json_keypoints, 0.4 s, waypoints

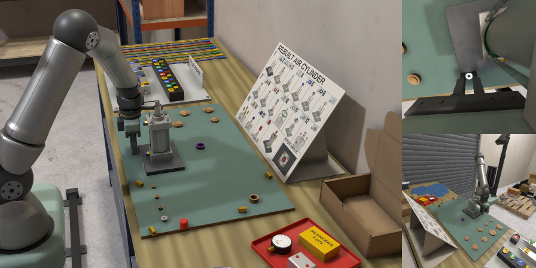R 373 311 884, 0 0 -100, -8 -100 0, 16. Base. Camera 244 -1004 1667, 23 84 -49, 96 -26 -1
{"arm": {"points": [372.6, 310.7, 1003.7, 374.2, 328.5, 883.7, 371.2, 293.0, 883.7]}, "base": [0.0, 0.0, 0.000]}

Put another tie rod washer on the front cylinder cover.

{"arm": {"points": [372.4, 311.2, 1011.7, 374.0, 328.3, 891.7, 370.9, 294.2, 891.7]}}
